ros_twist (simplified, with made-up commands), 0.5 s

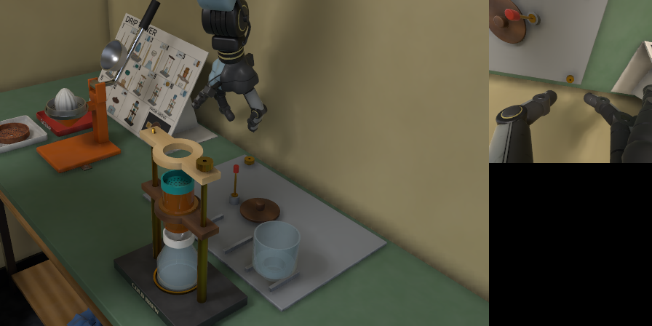R 763 396 159, 21 15 -97, -58 81 0, 49, tips 0 -37 176, 30 125 157, 0 35 178, -30 125 157. Base. Camera 447 -808 771, 23 83 -51, 97 -23 6

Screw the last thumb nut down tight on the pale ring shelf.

twist: {linear: {x: 0.058, y: 0.038, z: -0.118}, angular: {x: 0.00, y: 0.00, z: 0.00}}
gripper: {position: 0.049}
thumb: {thumb_x: 0.000, thumb_y: 0.000, thumb_z: 0.000}
index: {index_x: 0.000, index_y: 0.000, index_z: 0.000}
middle: {middle_x: 0.000, middle_y: 0.000, middle_z: 0.000}
ring: {ring_x: 0.000, ring_y: 0.000, ring_z: 0.000}
cmd_vel: {linear: {x: 0.000, y: 0.000}, angular: {z: 0.000}}
